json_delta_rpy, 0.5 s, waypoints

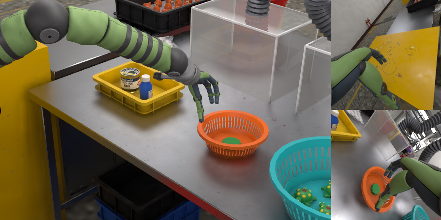R 326 -990 910, 0 -32 -95, 89 -42 14, 86, tips 15 -9 143, 23 92 144, 6 92 144. L 632 -20 1037, 0 0 -100, -100 0 0, 118, tips 15 27 141, 23 -110 144, 6 -110 144. Camera -1136 -873 1738, 87 1 -50, 1 -100 1

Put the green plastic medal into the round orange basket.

{"right": {"position": {"x": -1.9, "y": -0.1, "z": -1.0}, "rotation": {"roll": 0.2, "pitch": 0.0, "yaw": 0.0}, "thumb": {"thumb_x": 0.2, "thumb_y": -0.5, "thumb_z": 0.3}, "index": {"index_x": 0.0, "index_y": -0.2, "index_z": 0.0}, "middle": {"middle_x": 0.0, "middle_y": -0.1, "middle_z": 0.0}}, "left": {"position": {"x": -0.1, "y": -0.1, "z": -0.1}, "rotation": {"roll": -0.1, "pitch": -0.1, "yaw": 0.0}}}
